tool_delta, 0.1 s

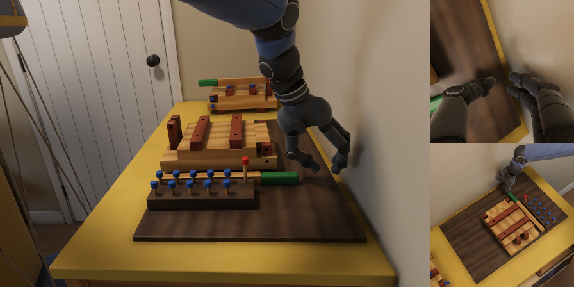R 226 323 584, 42 91 6, 82 -35 -45, 24, tips 0 -24 176, 15 22 178, -15 22 178. Base. Camera 394, -3 40 92, 100 8 0

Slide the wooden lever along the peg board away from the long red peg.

R496494515499500500501t500500500i500501500m500500500 B500500500
